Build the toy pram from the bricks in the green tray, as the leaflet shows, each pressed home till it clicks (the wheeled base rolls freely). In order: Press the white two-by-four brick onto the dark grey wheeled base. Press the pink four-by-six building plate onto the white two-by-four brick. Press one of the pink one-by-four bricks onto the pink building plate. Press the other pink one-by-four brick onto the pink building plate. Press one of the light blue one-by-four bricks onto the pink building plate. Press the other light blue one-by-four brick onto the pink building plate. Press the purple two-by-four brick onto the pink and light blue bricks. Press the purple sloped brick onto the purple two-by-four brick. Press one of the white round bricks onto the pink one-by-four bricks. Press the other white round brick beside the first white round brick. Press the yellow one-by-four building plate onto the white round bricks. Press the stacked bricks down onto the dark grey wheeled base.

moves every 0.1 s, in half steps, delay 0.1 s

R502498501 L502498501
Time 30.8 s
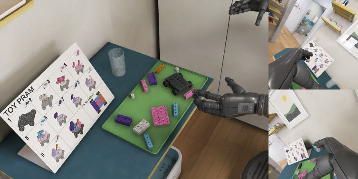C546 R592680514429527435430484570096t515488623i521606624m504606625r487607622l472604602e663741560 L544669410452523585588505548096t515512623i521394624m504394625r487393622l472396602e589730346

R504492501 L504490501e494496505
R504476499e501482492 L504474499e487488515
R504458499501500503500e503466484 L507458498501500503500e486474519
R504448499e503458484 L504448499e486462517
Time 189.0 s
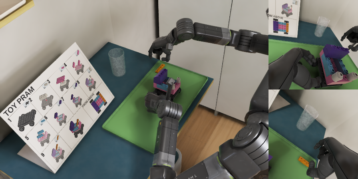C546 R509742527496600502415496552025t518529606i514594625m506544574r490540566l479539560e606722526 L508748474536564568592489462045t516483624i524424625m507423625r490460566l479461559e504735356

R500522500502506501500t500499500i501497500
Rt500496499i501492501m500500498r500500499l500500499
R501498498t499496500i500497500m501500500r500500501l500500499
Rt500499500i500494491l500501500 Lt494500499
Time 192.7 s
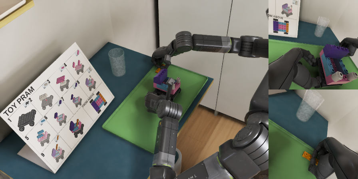C546 R510756529496600503418495557000t518537606i519553608m506543574r490540566l478539560e608727524 L508748474536564568592489462044t516482625i524423625m507423625r490460566l479461559e504735356

Rl501501497
Rt501506497i502493496m500500497r500500497 Lt494500499
Rm500500497r500500497l501500497
Ri501494497m500500497r500500497l500500498
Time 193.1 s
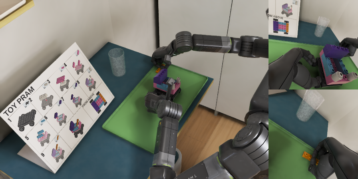C546 R510756529496600503418495557000t518537605i519553607m506543571r490540563l479540557e608727524 L508748474536564568592489462044t516483624i524423625m507423625r490460566l479461559e504735356

Ri499494497m500500497r500500497l500500498
Rt502507497m500500497r500500497l500500498
Rt502503499i500498499m500500499r500500499l500500499
Rt501500500i501500500m500500502r500500502l500500501 Lt494499500
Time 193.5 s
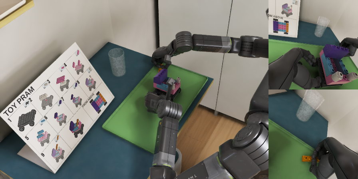C546 R510756529496600503418495557000t515538605i519551607m506543567r490540559l479540554e608727524 L508748474536564568592489462045t516483624i524424625m507423625r490460566l479461559e504735356

Rt501499500i501501500m500500502r500500502
Rt501498500i501502500
Rt501497500i501503500
Rt501496500i501504500m500500501 Lt494499500
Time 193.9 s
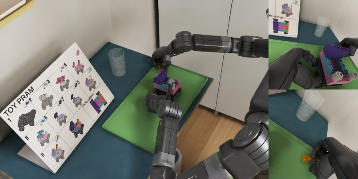C546 R510756529496600503418495557000t515537605i520552607m506543568r490540561l479540555e608727524 L508748474536564568592489462044t516483624i524423625m507423625r490460566l479461559e504735356

Rt501496501i499508501m500500503r500500502l500500502
Rt501498501m500500504l501499503
Ri498505501m500500504r500500502
Ri498502500r500500502l500500502
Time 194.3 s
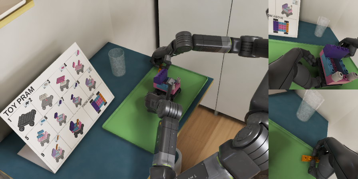C546 R510756529496600503418495557003t517533606i520559607m506543571r491540562l479539557e608727524 L508748474536564568592489462044t516483625i524423625m507423625r490460566l479461559e504735356

Rm500500502r500500502l500500502
Ri499500500
R501492498r500500502
R501482498
